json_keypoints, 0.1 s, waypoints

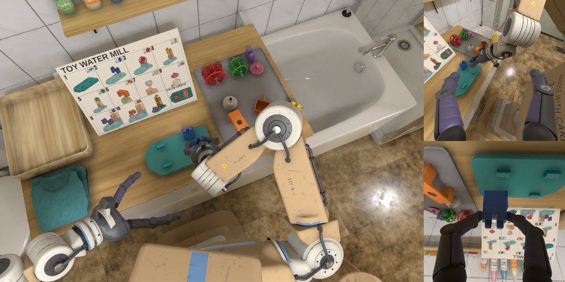R 435 -149 989, 64 -2 -77, 3 100 -1, 37, tips 0 -27 145, 0 26 146. L 275 16 1215, 25 -82 -52, -89 -40 21, 126, tips 0 75 146, 0 -74 147. Base. Camera 141 -80 1880, 30 -12 -95, -37 -93 0
{"right": {"points": [357.9, -146.9, 1080.5, 434.3, -177.8, 988.8, 435.8, -121.1, 988.5], "thumb": [0.0, -27.0, 144.9], "index": [0.0, 26.4, 145.7]}, "left": {"points": [245.3, 114.1, 1276.9, 209.7, -13.4, 1229.9, 340.0, 45.0, 1199.4], "thumb": [0.0, 74.6, 146.0], "index": [0.0, -74.1, 146.5]}, "base": [0.0, 0.0, 0.000]}

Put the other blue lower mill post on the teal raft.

{"right": {"points": [349.4, -130.5, 1042.3, 426.6, -151.7, 950.4, 426.4, -109.1, 950.3], "thumb": [0.0, 6.7, 130.0], "index": [0.0, -20.8, 118.7]}, "left": {"points": [245.4, 113.8, 1276.8, 209.7, -13.7, 1229.7, 340.1, 44.7, 1199.4]}, "base": [0.5, 0.0, -0.001]}
